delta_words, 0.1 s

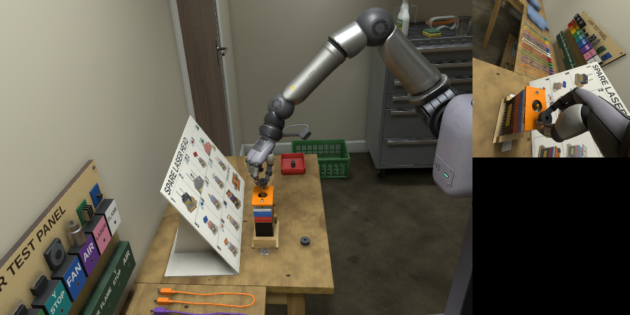R 17 566 861, 0 100 0, -75 0 -66, 11, tips 13 23 104, 13 54 105, 5 38 53, -9 36 47. Base. Camera 734, -5 49 87, 100 10 0

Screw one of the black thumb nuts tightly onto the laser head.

R left 1 down 2 tipaway 0 close 11t501512497i502487496m500500500r500500500 B500500500
